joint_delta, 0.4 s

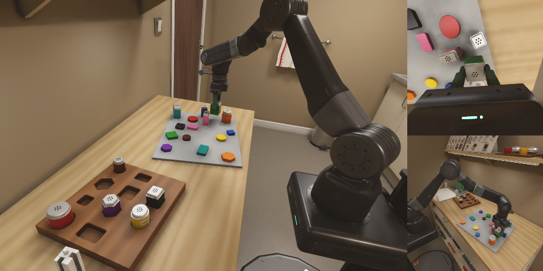R joints 42 56 57 0 67 -35, 494 -476 90, 0 0 -100, -11 -99 -1, 43. Torso joints 499. Camera 384 537 497, 13 -86 -50, -98 -20 8

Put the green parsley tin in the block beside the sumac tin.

R468438520500543532489
